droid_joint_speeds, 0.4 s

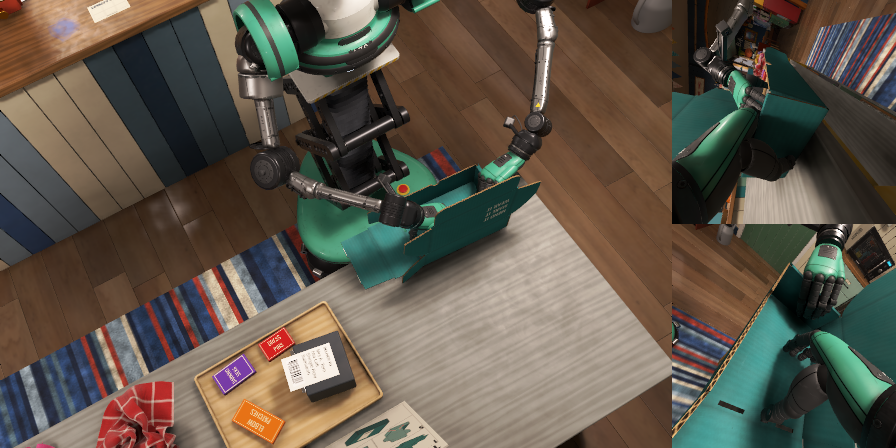R joints 43 22 -39 85 66 -75 -49, 504 -39 876, 7 1 -100, 14 99 2, 91, tips 16 -7 124, 21 99 125, 5 99 125, -12 99 122, -28 99 105. L joints 82 55 -104 90 -33 31 61, 521 127 884, 48 -28 -83, 21 96 -20, 9, tips 15 -34 124, 21 -58 125, 4 -58 125, -12 -62 121, -28 -61 109. Torso joints 290. Base. Camera 1087 -487 2395, -43 15 -89, 49 87 -9

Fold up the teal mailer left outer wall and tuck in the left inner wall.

[0.00, 0.00, 0.00, -0.01, 0.00, 0.00, 0.00, 0.21, -0.001, 0.002, 0.003, 0.000, 0.000, 0.000, 0.000, 0.000, 0.000, 0.000, 0.000, 0.000, 0.000, 0.000, 0.000, 0.25, 0.23, -0.11, 0.35, -0.15, -0.03, 0.26, 0.77, 0.001, 0.019, -0.001, 0.000, -0.019, 0.000, 0.000, -0.022, 0.000, 0.000, -0.020, 0.000, 0.000, -0.022, 0.000, 0.001, 0.000, 0.000, 0.000]
